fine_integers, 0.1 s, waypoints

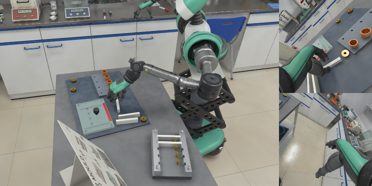R 390 -308 207, 0 0 -100, 100 0 0, 96, tips 15 -12 123, 21 106 124, 4 106 125, -13 107 122, -28 104 102. L 512 410 56, 0 0 -100, -98 -20 0, 23, tips 15 -28 124, 24 -66 125, 6 -65 125, -10 -40 66, -21 -39 59. Base. Camera 398 1368 844, 0 -79 -61, -100 -2 3
38986,-30846,20659,22218,22206,-14,9600,1497,-1204,12306,2111,10565,12424,396,10633,12532,-1253,10668,12163,-2813,10436,10223,51223,40962,5578,24356,-19821,-3,2267,1473,-2793,12416,2369,-6572,12500,586,-6549,12463,-997,-3994,6594,-2149,-3880,5943,0,0,0

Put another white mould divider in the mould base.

39011,-30836,20657,22218,22206,-11,9600,1492,-1200,12307,2112,10562,12425,393,10631,12533,-1256,10666,12164,-2815,10434,10224,51224,40968,4169,24370,-19813,17,2322,1486,-2737,12416,2368,-6577,12498,585,-6554,12460,-1000,-3997,6611,-2122,-3889,5936,1,-7,0
